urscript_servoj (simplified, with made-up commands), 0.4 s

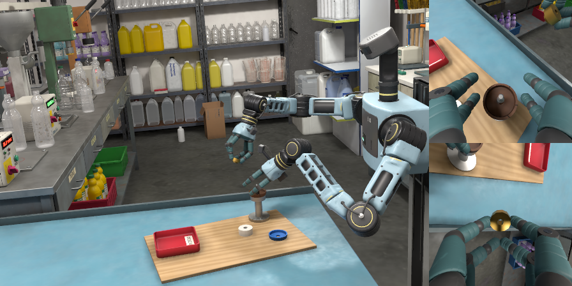R joints 85 40 -72 95 -102 74 -145, 591 -103 190, 42 31 -85, 83 23 50, 24, tips 18 -20 131, 19 20 131, -19 6 127, -19 -8 127. L joints 31 24 -34 123 -152 82 -70, 530 53 139, 66 -38 -64, -50 -86 0, 68, tips 19 43 131, 19 -41 131, -19 -42 131, -19 42 131. Torso joints 644. Base. Camera 582 1732 771, 4 -96 -27, -100 -2 -8
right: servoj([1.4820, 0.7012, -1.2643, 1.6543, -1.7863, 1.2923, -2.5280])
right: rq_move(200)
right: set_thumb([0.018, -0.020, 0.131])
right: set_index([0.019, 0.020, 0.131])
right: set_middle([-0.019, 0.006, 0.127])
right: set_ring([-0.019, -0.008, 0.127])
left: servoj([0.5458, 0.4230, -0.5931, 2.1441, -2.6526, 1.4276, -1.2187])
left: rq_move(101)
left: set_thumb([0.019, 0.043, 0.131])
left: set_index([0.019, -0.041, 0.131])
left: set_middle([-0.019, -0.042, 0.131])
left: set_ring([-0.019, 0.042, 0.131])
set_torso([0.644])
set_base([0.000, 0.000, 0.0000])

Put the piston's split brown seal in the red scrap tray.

right: rq_move(234)
right: set_thumb([0.018, -0.011, 0.128])
right: set_index([0.019, 0.005, 0.126])
right: set_middle([-0.019, 0.005, 0.126])
right: set_ring([-0.019, -0.007, 0.127])
left: servoj([0.5200, 0.4353, -0.6019, 2.1428, -2.6663, 1.3962, -1.2189])
left: rq_move(126)
left: set_thumb([0.019, 0.036, 0.131])
left: set_index([0.019, -0.036, 0.131])
left: set_middle([-0.019, -0.036, 0.131])
left: set_ring([-0.019, 0.034, 0.131])
set_base([0.000, 0.000, 0.0001])
